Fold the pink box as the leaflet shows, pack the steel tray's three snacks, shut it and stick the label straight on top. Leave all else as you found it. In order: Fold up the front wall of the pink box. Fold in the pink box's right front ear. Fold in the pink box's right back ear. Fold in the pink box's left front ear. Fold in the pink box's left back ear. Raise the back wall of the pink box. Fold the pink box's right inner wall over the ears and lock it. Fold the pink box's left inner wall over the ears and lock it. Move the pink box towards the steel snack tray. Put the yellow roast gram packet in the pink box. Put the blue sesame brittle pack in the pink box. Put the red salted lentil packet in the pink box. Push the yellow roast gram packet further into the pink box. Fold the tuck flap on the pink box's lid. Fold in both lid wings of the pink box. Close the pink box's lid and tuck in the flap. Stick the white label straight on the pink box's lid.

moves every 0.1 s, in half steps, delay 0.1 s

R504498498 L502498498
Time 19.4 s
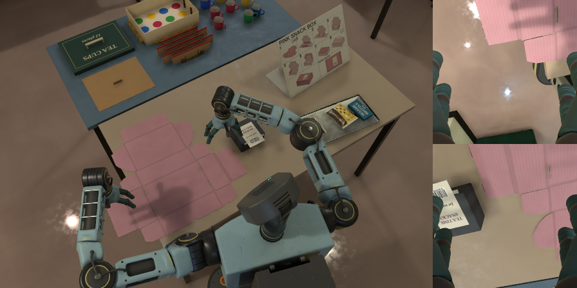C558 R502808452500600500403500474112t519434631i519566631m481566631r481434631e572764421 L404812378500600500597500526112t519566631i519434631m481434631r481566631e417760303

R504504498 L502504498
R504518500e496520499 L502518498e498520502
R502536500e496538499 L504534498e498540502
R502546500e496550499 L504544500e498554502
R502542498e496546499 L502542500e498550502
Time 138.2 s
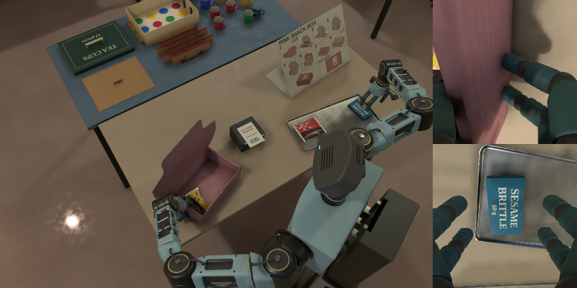C558 R669840514500600500417500445070t519457631i519543631m481543631r481457631e668762442 L461859393520593529446536424004t518504628i519483629m481483629r481503627e472775312

R477582527
R490566513
R497540504
hold
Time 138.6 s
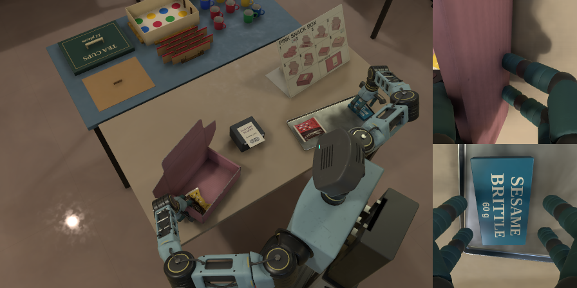C558 R665856520500600500417500445070t519457631i519543631m481543631r481457631e661766452 L461859393520593529446536424004t518504628i519483629m481483629r481503627e472775311

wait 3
R500498498
hold
hold
R493498495t500503500i500496500m500496500r500503500
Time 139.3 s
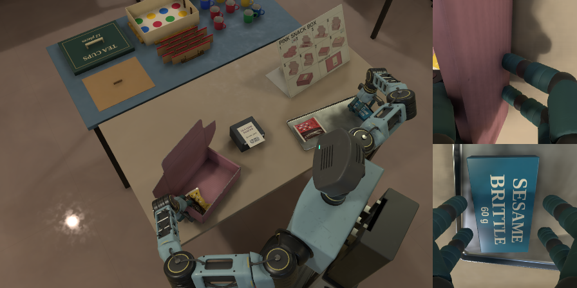C558 R665858520500600500417500445070t519457631i519543631m481543631r481457631e660766453 L461859393520593529446536424004t518504628i519483629m481483629r481503627e472775311

R489498491t500504500i500494500m500495500r500506500
R489498491t500503500i500497500m500497500r500503500
Rt500504500i500494500m500494500r500506500
R500504498t500507499i500490499m500490499r500510499
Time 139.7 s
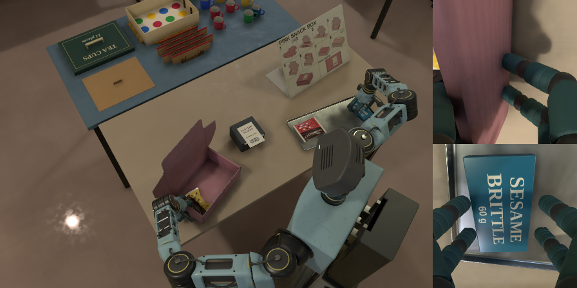C558 R663858520500600500417500445063t519460631i519539631m481540631r481461631e660766452 L461859393520593529446536424004t518504628i519483629m481483629r481503627e472775311

R502508500t500505500i500493500m500492500r500507500
R502508500t500504500i500495500r500506500
Rt500502500i500497500m500497500r500503500
Ri500498500m500498500r500502500
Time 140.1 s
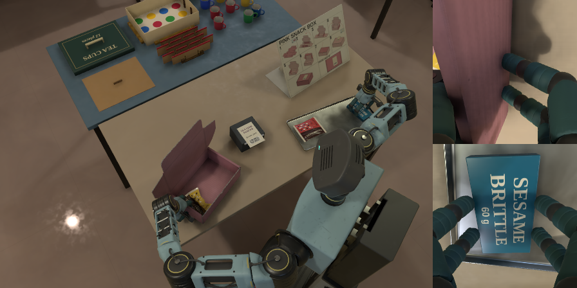C558 R664859520500600500417500445055t519464631i519535631m481536631r481465631e660766453 L461859393521593530446536424004t518504628i519483629m481483629r481503627e472775312

Rt500501500r500501500
Ri500499500m500499500
R502504498r500501500
Rt500501500i500499500r500501500
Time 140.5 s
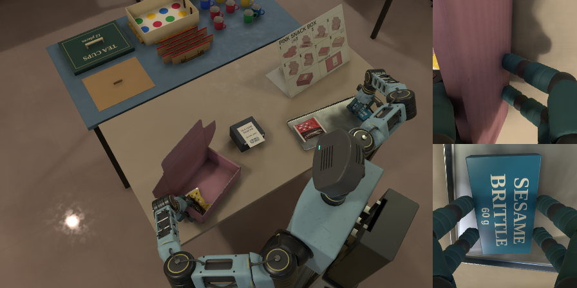C558 R664859520500600500417500445056t519464631i519536631m481537631r481465631e660766453 L461859393520593529446536424004t518504628i519483629m481483629r481503627e472775312

Ri500497500m500497500r500502500
Rt500504499i500491499m500491499r500507499
Rt500506500i500488499m500488499r500510499
hold
Rt500506500r500510499
Ri500490499
Rt500506499
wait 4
R502478498
R502454498
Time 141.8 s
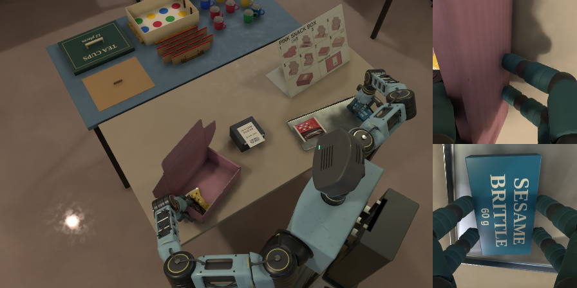C558 R664859520500600500417500445054t519465631i519535631m481536631r481466631e660767453 L461859393520593529446536424004t518504628i519483629m481483629r481503627e472775312

R502426500
R502406498
R502390498
R502388498
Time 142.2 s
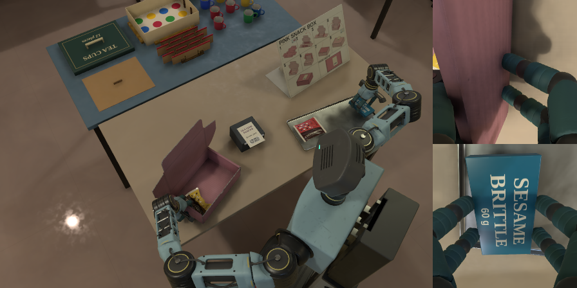C558 R664850520500600500417500445054t519465631i519535631m481536631r481465631e663764449 L461859393520593529446536424004t518504628i519483629m481483629r481503627e472775312

R502416498
hold
R500484498
hold
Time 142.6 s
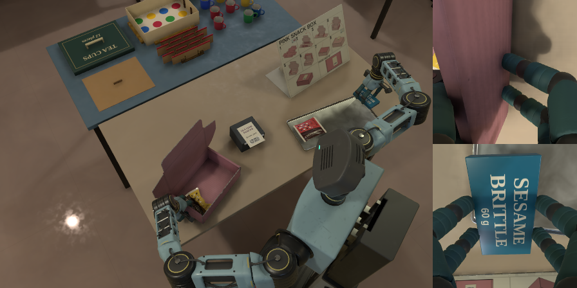C558 R664835520500600500417500445054t519465631i519535631m481536631r481465631e666761446 L461859393520593529446536424004t518504628i519483629m481483629r481503627e472775312

hold
hold
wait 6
R455496477500496502500
R410494457502494502500e520498465
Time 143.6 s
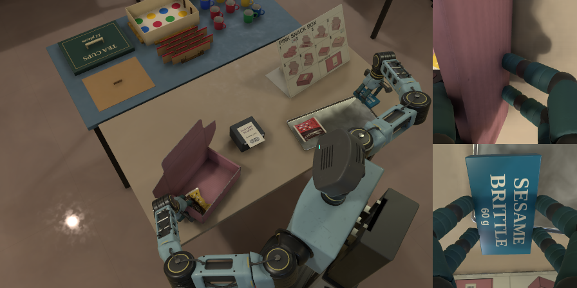C558 R664834520500600500417500445054t519465631i519535631m481536631r481465631e666761446 L461859393520593529446536424004t518504628i519483629m481483629r481503627e472775312

R374490439502492502500e523498461
R365488434502492502500
R363490432502492504500
R363490432502492504500
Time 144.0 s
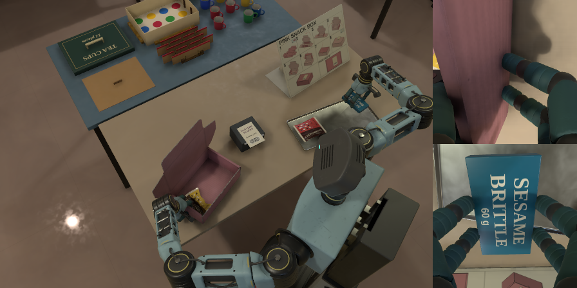C558 R647833512500600502419501442054t519465631i519535631m481536631r481465631e669760440 L461859393520593529446536424004t518504628i519483629m481483629r481503627e472774312

R363490432503492506500
R363490432501490506500e494500515
R363490434501490506500e487504522
R363490432500490504500e478508535
